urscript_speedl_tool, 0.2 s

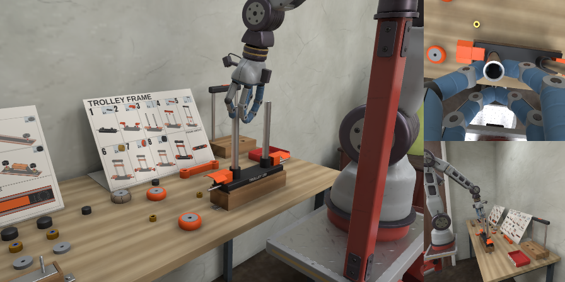R 78 175 831, -16 97 16, 64 -1 77, 11, tips 18 -14 144, 18 14 144, -18 5 146, -18 -4 146. Base. Camera 426, 0 28 96, 100 0 0

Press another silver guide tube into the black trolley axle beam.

speedl(in_tool([-0.006, -0.002, 0.023, 0.00, 0.00, 0.00]), a=5)
rq_move(255)
set_thumb([0.000, 0.006, -0.006])
set_index([-0.005, 0.001, 0.012])
set_middle([0.000, 0.000, 0.000])
set_ring([0.000, 0.000, 0.000])
set_base([0.000, 0.000, 0.00])
